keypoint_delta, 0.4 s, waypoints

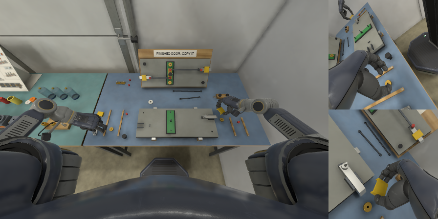R 357 602 342, -1 100 0, -39 -1 92, 35, tips 15 22 124, 24 72 125, 6 72 125, -10 43 56, -22 42 51. L -359 584 204, 0 100 0, -100 0 0, 32, tips 15 -24 124, 24 -70 125, 6 -70 125, -10 -40 66, -22 -39 60. Base. Head 0 60. Camera 692, 0 87 50, 100 0 0

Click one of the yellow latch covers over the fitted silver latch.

R454508476476499511514499490t501515497i499493498m500493498r500500500l501499501 L500500501496500499505500499t500500500i500500500m500500500r500500500l500500500 B500500500 E500499
